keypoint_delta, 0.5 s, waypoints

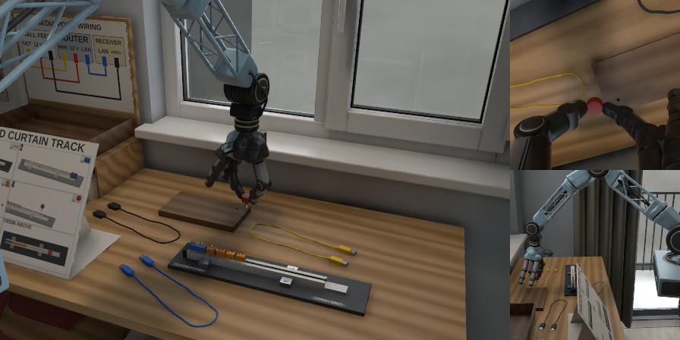R -13 577 1107, 1 100 1, -72 0 69, 20, tips 0 -23 175, 30 111 168, 0 20 177, -30 111 168. Camera 666, 1 42 91, 100 -1 0

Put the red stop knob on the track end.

R567499383474500502523500497t500508497i500494504m500488496r500491505
